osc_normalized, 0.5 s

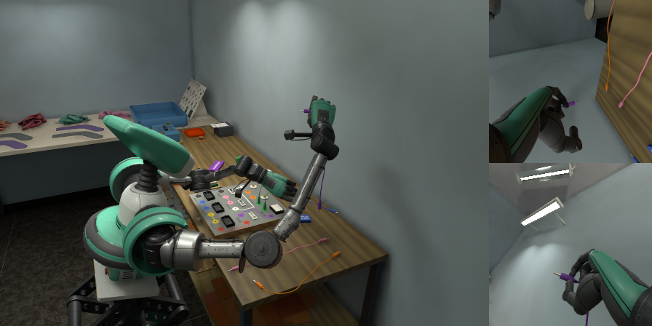R 635 -111 1349, 37 88 -30, 27 21 94, 0, tips 18 36 106, 19 56 107, 6 45 62, -10 43 56, -22 42 50. L 607 -85 1019, 86 2 -51, -2 100 1, 25, tips 17 -19 107, 17 -75 108, 6 -43 74, -10 -40 66, -21 -39 60. Base. Camera -35 -1048 1667, 38 83 -41, 91 -41 0

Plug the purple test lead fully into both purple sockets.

[-0.004, 0.065, 0.048, 0.000, 0.000, 0.000, 1.00, -0.006, -0.054, 0.037, -0.009, 0.044, 0.038, 0.000, 0.000, 0.000, 0.000, 0.000, 0.000, 0.000, 0.000, 0.000, 0.078, -0.175, 0.006, -0.005, -0.026, -0.009, 0.48, 0.000, 0.000, 0.000, 0.000, 0.000, 0.000, 0.000, 0.000, 0.000, 0.000, 0.000, 0.000, 0.000, 0.000, 0.000, 0.000, 0.000, 0.000]
